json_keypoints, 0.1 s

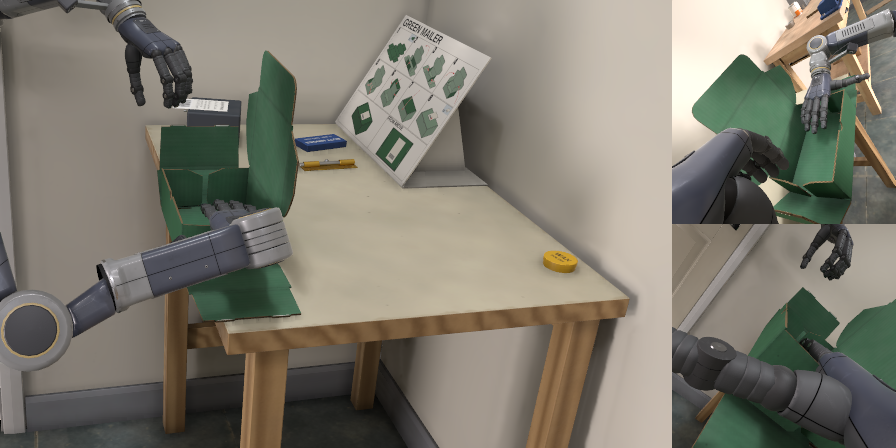R 499 -144 797, 10 44 -89, 9 89 45, 96, tips 122 1 32, 27 143 97, 4 153 102, -18 145 97, -33 123 84. L 466 134 981, 9 -18 -98, -45 87 -20, 58, tips 15 -10 124, 21 -83 125, 4 -83 125, -13 -84 122, -27 -86 109. Base. Camera 99 -1253 1389, 43 81 -40, 90 -43 9
{"right": {"points": [486.9, -197.0, 903.9, 494.1, -195.5, 770.9, 504.6, -92.5, 823.2], "thumb": [122.1, 1.2, 31.5], "index": [27.1, 143.2, 97.3], "middle": [4.4, 153.5, 102.2], "ring": [-17.6, 144.8, 97.3], "little": [-33.5, 123.2, 84.0]}, "left": {"points": [455.0, 155.9, 1098.4, 447.8, 168.2, 973.0, 483.3, 100.3, 988.7], "thumb": [14.9, -10.0, 124.3], "index": [20.6, -83.2, 125.1], "middle": [3.9, -83.3, 125.5], "ring": [-12.5, -83.6, 121.6], "little": [-27.4, -85.5, 109.0]}, "base": [0.0, 0.0, 0.000]}

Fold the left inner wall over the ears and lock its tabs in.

{"right": {"points": [482.0, -195.2, 890.3, 491.0, -193.3, 757.3, 500.6, -90.4, 810.0], "thumb": [122.1, 0.3, 31.0], "index": [26.4, 142.9, 97.8], "middle": [4.7, 153.7, 102.2], "ring": [-17.5, 144.8, 97.2], "little": [-41.5, 119.2, 89.0]}, "left": {"points": [463.0, 167.1, 1093.5, 457.3, 177.4, 967.9, 487.3, 107.5, 985.0], "thumb": [14.9, -10.1, 124.3], "index": [20.6, -83.3, 125.1], "middle": [3.9, -82.9, 125.6], "ring": [-12.5, -83.8, 121.6], "little": [-27.3, -85.5, 109.0]}}
